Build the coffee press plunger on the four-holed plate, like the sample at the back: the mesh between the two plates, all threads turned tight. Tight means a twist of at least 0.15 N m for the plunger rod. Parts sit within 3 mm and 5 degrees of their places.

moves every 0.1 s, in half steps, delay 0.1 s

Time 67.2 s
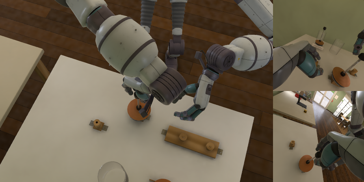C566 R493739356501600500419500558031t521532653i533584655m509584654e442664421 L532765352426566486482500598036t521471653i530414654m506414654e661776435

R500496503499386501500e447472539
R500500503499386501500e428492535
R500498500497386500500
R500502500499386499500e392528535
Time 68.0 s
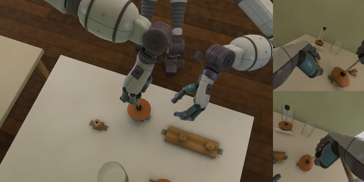C566 R493738356499600501444501417031t521532653i533584655m509584654e405678433 L532765352426566486482500598036t521471653i530414654m506414654e661776435

R497500500500394497500t500501500i500499500m500499500
R500498503497420497500t500504500i500496500m500496500
R499500501497454497500i500495500m500495500
R501500499498480496500t500504500i500495500m500495500
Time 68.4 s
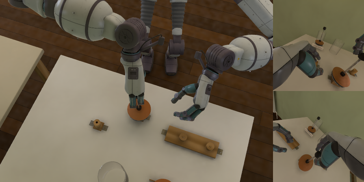C566 R492738356499600500500500400029t521533653i533582655m509583654e393688440 L532764352426566486482500598036t521471653i530414654m506414654e661776435

Rt500503500i500495500m500495500
R500500500t500502500i500499500m500499500
R499500501500500500500t502515496i499494498m500494497
Rt503527491i498488496m499489495
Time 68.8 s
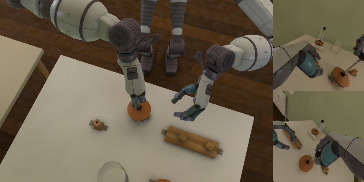C566 R493738356500600500509500400021t521536653i533578655m509577655e390690441 L532765352426566486482500598036t521471653i530414654m506414654e661776435

R500500500500506500500t503528490i498486495m499488494
R501500499500516500500t503528490i498485495m499487495
R503500500500548500500t503526491e531496471
R503500500501584501500
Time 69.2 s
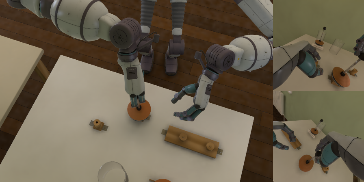C566 R492738356500600500500500400017t521539652i534577654m508576653e393689439 L532765352426566486482500598036t521471653i530414654m506414654e661776435

R504500498501606501500t503524492m500489496
R504500498500614503500t503523492i498487496m500491496e606444441
R503500500499614504500t503521493i498488496
R501500499500614506500t503520494i498489497m500492497
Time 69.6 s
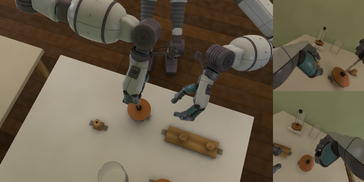C566 R493738356502600500433501426017t521539653i534577654m508575654e410681428 L532765352426566486482500598036t521471653i530414654m506414654e661776435

R501500499502614504500t502519494e603484447
R501500499502614504500i498490497m500493497e609450468
R500500497502614504500t502518495e608424489
R500498497500614503500t503517495e605426497
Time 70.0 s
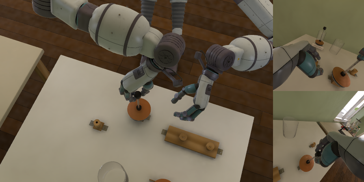C566 R493739356501600499401501486017t521538653i534577655m508575654e425677421 L532765352426566486482500598036t521471653i530414654m506414654e661776435

R499498499501614501500m500493498e589450496
R497498497501614501500i499491497m500494498e568474493
R497498497501614501500e541496491
R497498497500612500500
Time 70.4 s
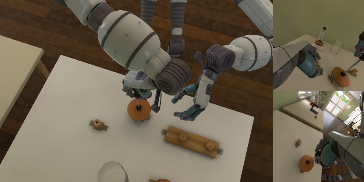C566 R493738356500600499428500569017t521538653i534577655m508576654e444666420 L532765352426566486482500598036t521471653i530414654m506414654e661776435

R499498499501612499500e490514494
R496498499501614499500t503516495
R497498500501612499500
R497500500500610497500t503516496e420520517
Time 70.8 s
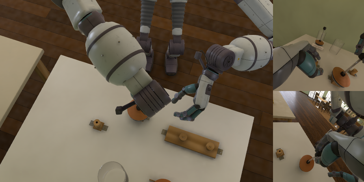C566 R493739356499600500499500600017t521538653i534577654m508576654e439668420 L532765352426566486482500598036t521471653i530414654m506414654e661776435

R497500500500610497500e384548522
R496500502500612497500e363564531
R494500500500614497500e361562545
R497500500498614496500
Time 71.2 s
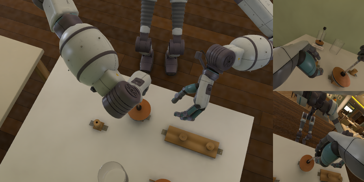C566 R492739356498600500569501572017t521538653i534577654m508576654e416678426 L532765352426566486482500598036t521471653i530414654m506414654e661776435

R499500501498614496500
R499500501497614497500t503514496i498493497m500495498
R497498503498588496500t501506498i499497499m500498499
R499498501498552496500t499500500i500500501m500499500e466480544
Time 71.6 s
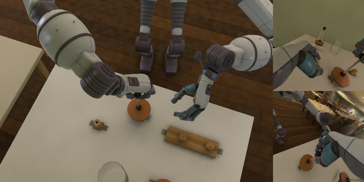C566 R492739356498600501599502511017t521538653i534577654m508576654e403674438 L532764352426566486482500598036t521471653i530414654m506414654e661776435

R500500500498518496500t500499500i501500500m500501500
R501500499497494497500i500501500e488522495
R499500499499456499500t501500500m500501500e506546463
R499500499500418500500t500499500i499502500m500502500
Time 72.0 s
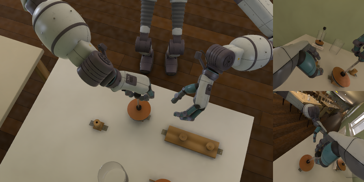C566 R492738356500600500600500494021t521536653i535579655m508577654e399675440 L532765352426566486482500598036t521471653i530414654m506414654e661776435

R503502497500394500500t500495500i500505500m500506500
R505504497501388501500i500505500m500507500
R504502498503386503500t500497500m500505500e599528419
R503500500503386503500e606508431
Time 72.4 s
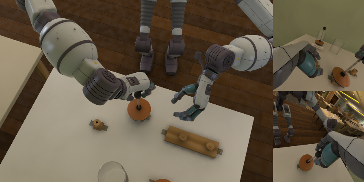C566 R492738356501600499579500561031t521532653i534583655m508584654e413685424 L532765352426566486482500598036t521471653i530414654m506414654e661776435

R504498498503386503500i499500500m501499500e607494446
R506500500500386503500
R506500500499392504500e595454477
R503500500500404506500e596412503
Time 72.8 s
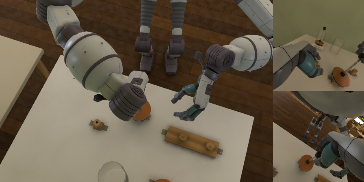C566 R492738356502600499521500598031t521532653i534584655m509584654e427685417 L532765352426566486482500598036t521471653i530414654m506414654e661776435

R501494501500408506500t501500500e593396519
R500494503499402504500e566420522
R501498501499392504500e535446521
R500500500500388503500
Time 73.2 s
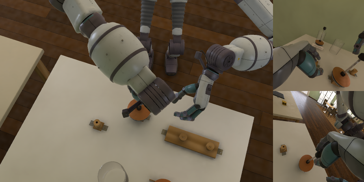C566 R493738356501600500446501584031t521532653i533584655m509583654e444667419 L532765352426566486482500598036t521471653i530414654m506414654e661776435

R500500500499386501500e483468525
R499500501499386501500
R500496503499386501500
R500498503499386501500
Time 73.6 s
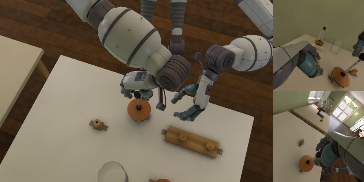C566 R493739356500600501402500520031t522532653i533584655m509583654e437662425 L532765352426566486482500598036t521471653i530414654m506414654e661776435

R499500501497386500500
R500500503499386499500e390530536
R500500503500386497500e371572527
R499502501500386497500e364588532
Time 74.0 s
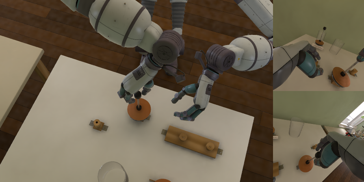C566 R493738356499600501412500452031t522532653i533584655m509583654e423664430 L532764352426566486482500598036t521471653i530414654m506414654e661776435

R496502499498388496500
R497500500498390496500
R499498504498396496500t500502500i500498500m500499500e408556552
R500498503497424497500t500505500i500495500m500495500
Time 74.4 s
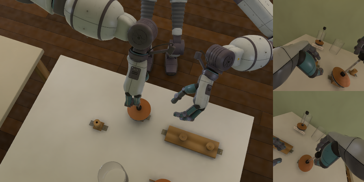C566 R493738356499600501481501402031t522532653i533584655m509583654e396682440 L532764352426566486482500598036t521471653i530414654m506414654e661776435

R499498499498458496500i500495500
R501500499500484497500t500505500i500494500m500495500
Rt500504500m500496500
Rt500506498i500497499m499498499
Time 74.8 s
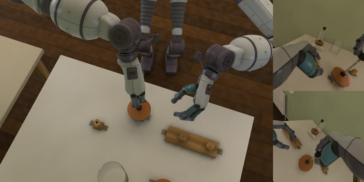C566 R492738356499600500508500400022t522536653i533579655m509579654e391685442 L532765352426566486482500598036t521471653i530414654m506414654e661776435

Rt502518494i499492497m499493497
Rt503528490i498486495m499489495
Rt503525491i498487495
R500500500500504500500t503527491i498484495m499488495
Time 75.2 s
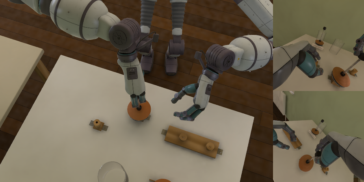C566 R493738356500600500508500400017t521539652i534578655m509576653e391685442 L532765352426566486482500598036t521471653i530414654m506414654e661776435

R500500500500510500500t502521494i498487496m500491497e504506493
R500500500500536500500t502517495i498489497m500493497e518522471
R501500499500574500500t502516495i498490497m500494498e546520445
R504502498500602500500t502517495i498489497
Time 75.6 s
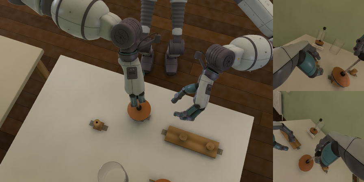C566 R492738356501600500491500400017t521539653i534578655m509576654e395688437 L532764352426566486482500598036t521471653i530414654m506414654e661776435

R507502498500612503500e597456439
R504500498502614504500t503519494m500493497e610446443
R501500499502614504500e615446449
R500500497502614504500t503517495m500494498e611458454
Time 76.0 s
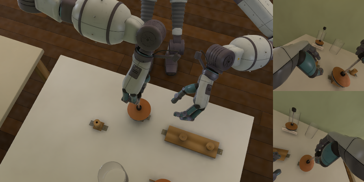C566 R493738356502600500424501435017t521539653i534577655m509576654e414680426 L532764352426566486482500598036t521471653i530414654m506414654e661776435

R501500499502614504500t503516495i498490497e605466460
R501500499502614504500e605450475
R500500497502614504500m500495498e604440488
R499500499500614503500t503516496e593446495
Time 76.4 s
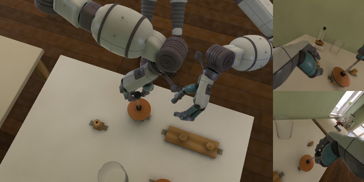C566 R493738356501600500400501510017t521539653i534577655m509576654e434670421 L532765352426566486482500598036t521471653i530414654m506414654e661776435

R497500497501614501500e573468493
R497498497501614501500e549490490
R497500497501614501500
R497500497500614500500e497514492
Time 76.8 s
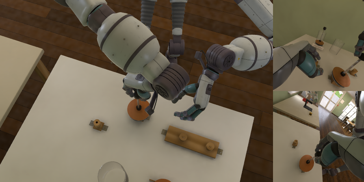C566 R493739356500600499430501572017t521539653i534577655m509576654e444666420 L532764352426566486482500598036t521471653i530414654m506414654e661776435

R496500499501614499500t504514496i498491497
R496500499501612499500e460504512
R497500500501610499500m500496498e432516517
R497500500500610497500e394540520
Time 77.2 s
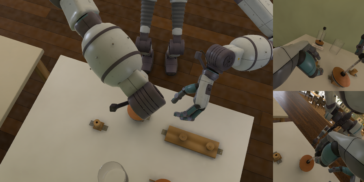C566 R493739356499600499502501600017t521539653i534577655m509576654e440668420 L532765352426566486482500598036t521471653i530414654m506414654e661776435

R494500500500612497500e363568525
R493500502500614497500t503516495i497490496m500495498e358566539
R496500502498614496500
R499500501498614496500t504517494i498488496m500494498
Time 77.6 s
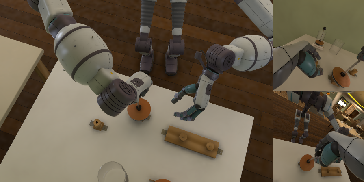C566 R492739356498600500572502569017t521539653i534578655m509576653e418678425 L532765352426566486482500598036t521471653i530414654m506414654e661776435

R500500503498614496500t504521494i498486496m500492498
R499500501498598496500t502512497i499492498m500496499
R497498503498564496500t500501500i499500500m500499500e458478553
Rt500499500i499501500m500501500e472506523
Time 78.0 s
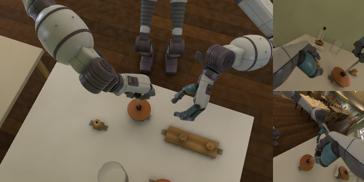C566 R492739356499600501600501495018t522539653i534578655m509576654e400671442 L532764352426566486482500598036t521471653i530414654m506414654e661776435

R500500500497500497500i499501500
R500502497499470499500t500500499i500501500m500501500e500536476
R500500497500430500500t500499500i500501500m500502500
R501502499500400500500t500497500i500504500m500504500
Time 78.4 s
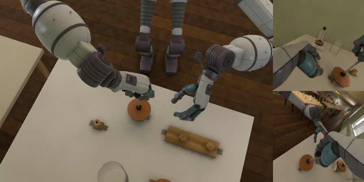C566 R492738356500600500600500497021t521537653i533580655m509577654e399675441 L532764352426566486482500598036t521471653i530414654m506414654e661776435

R503502497501388499500t500496500i500504499m500504499
R503502497501386501500t500498500i500502499e594530418
R503500500503386503500e606508429
R504498501502386504500i500499500
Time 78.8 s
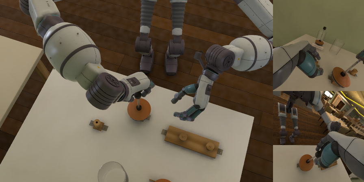C566 R492739356502600499569500572029t521533653i533583654m509582653e416685422 L532765351426566486482500598036t521471653i530414654m506414654e661776435

R504500501502386504500e598500450
R504500498502390504500t500499500i500500501m500501501e593468473
R504500498502400504500e599420497
R504496501499408504500m500501501e594398514
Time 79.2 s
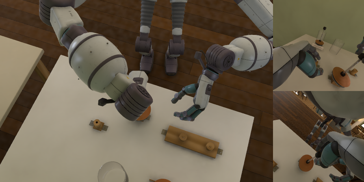C566 R492739356502600500508500600028t521534653i533583654m509582653e430684416 L532765352426566486482500598036t521471653i530414654m506414654e661776435

R503494503499404504500m500501501e576410522
R500496503499396504500e545438521
R497500500499388504500
R499500499499386501500e487468523
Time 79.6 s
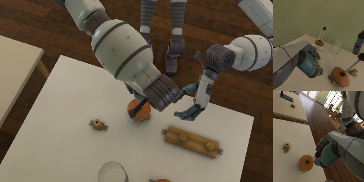C566 R493739356501600500443501582030t521533653i533583655m509584655e444667419 L532764352426566486482500598036t521471653i530414654m506414654e661776435

R499500501499386501500
R502496504499386501500e454470537
R502498504499386501500e431490535
R501498501497386500500
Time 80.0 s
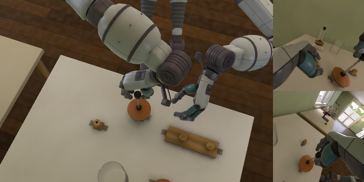C566 R493739356501600501401500516030t521533653i533583655m509584655e438662424 L532765352426566486482500598036t521471653i530414654m506414654e661776435

R497502500499388499500
R499500501499386499500e379554531
R500500503499386499500e363588528
R496502502498386496500
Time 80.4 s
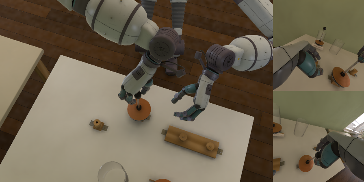C566 R493738356499600501420500440030t521533653i533583655m509584655e419666431 L532764352426566486482500598036t521471653i530414654m506414654e661776435

R494502500500388497500
R499498501500392497500i500498500m500499500
R500498503498416496500t500503501i500495500m500495500e429548541
R499500499498450496500t500504501i500494500m500495500
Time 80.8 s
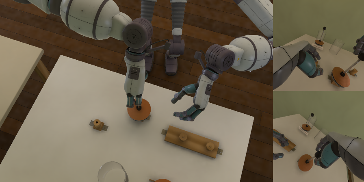C566 R493739356498600501485501401030t521533653i533583655m509584655e397681439 L532764352426566486482500598036t521471653i530414654m506414654e661776435

R500500500498478496500t500504500i500494500m500495500
Ri500498500m500499500
Rt501509497i499495498m500496498
R500500500t502515496i499493497m500494497
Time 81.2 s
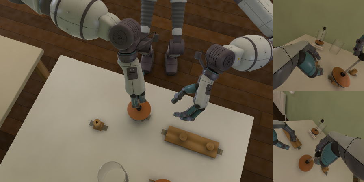C566 R493738356500600500509500400022t521536653i534578655m509578655e391685442 L532765352426566486482500598036t521471653i530414654m506414654e661776435

Rt502513497m500495498
R500498500500504500500t502514496i499492497m499495498
R500498500500514500500t502518494i498490497m499493497e505506491
R503500500500544500500e526526462
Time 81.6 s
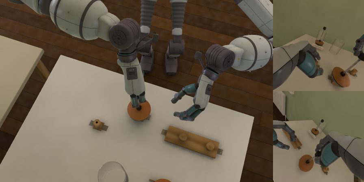C566 R492739356500600500506500400018t521539653i534578654m509577654e391686442 L532765352426566486482500598036t521471653i530414654m506414654e661776435

R503500500501582501500t502518495i498489497m500492497e553516440
R504500498501606501500t503521494i498487496m500491497
R504500498500612503500t503524492i498485495m500490496e600450442
R503500500499614504500t504526491i498485495m499489496
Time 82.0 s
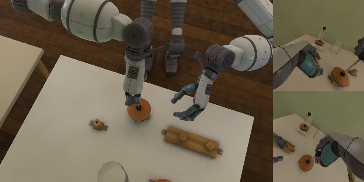C566 R492739356502600500460501408017t521539653i534577654m509576653e400687433 L532765352426566486482500598036t521471653i530414654m506414654e661776435

R503500500500614506500t504525492i498486496m499490496e615442452
R501498499502614504500t503523492i498487496
R500498497502614504500t503522493m500492497e603460466
R500500497503614503500t503520494i497488496e602450478
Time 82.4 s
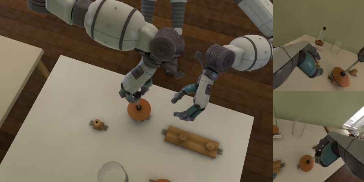C566 R493739356502600499403501474016t521539653i535577655m508576653e425676422 L532765352426566486482500598036t521471653i530414654m506414654e661776435

R499498499502614504500t503518494i497489496m500493497e603436493
R499498499500614503500t503517495i498490497m500494498e590448495
R499498499501614501500t503516495e570470493
R497498497501614501500e543494490
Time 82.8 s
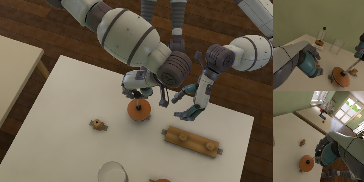C566 R493739356500600499414501551017t520539653i534577655m508576654e442666420 L532764352426566486482500598036t521471653i530414654m506414654e661776435

R497498497501614499500m500494498
R497498497501612499500e491514495
R496498499501612499500t503515496m500495498
R497498500500612500500
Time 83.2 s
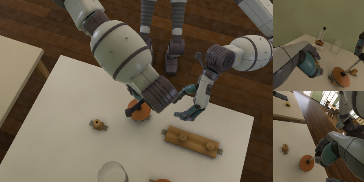C566 R493739356500600499467501595017t520539653i534577655m508576654e443668419 L532765352426566486482500598036t521471653i530414654m506414654e661776435

R497500500501612499500e425516519
R497500500500610497500e388546521
R496500502500612497500e364564529
R494500500498614496500e359562544
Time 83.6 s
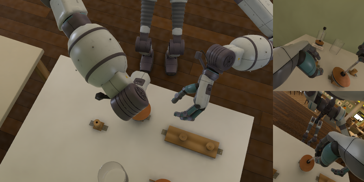C566 R493739356498600500543501590017t521539653i534577655m508576654e430672422 L532764352426566486482500598036t521471653i530414654m506414654e661776435

R496498502498614496500
R497498503498614496500
R500498503498614496500t504514496i498491497
R499498501498592496500t502507498i499496498m500498499
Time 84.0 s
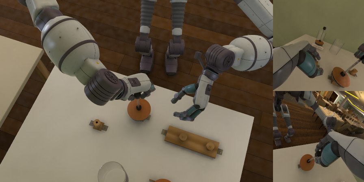C566 R492739356498600500595502532017t520539653i534577655m508576653e407677433 L532765352426566486482500598036t521471653i530414654m506414654e661776435

R499498501498556496500t499500500i500501500m500501500e462484546
R500500500497520497500t500499500
R501500499497496497500e487522497
R499500499499462499500t500499500i500501500m500501500e504542469
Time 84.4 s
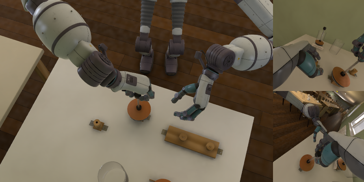C566 R492739356500600500599500489020t520537653i535578655m508577654e399673442 L532765352426566486482500598036t521471653i530414654m506414654e661776435

R499500499500422500500t500499500m500502500
R500502497500396500500t500495500i500506500m500505500
R504502496503386500500i499505500m500506500e584542414
R504502498503386503500t501497500m501505501
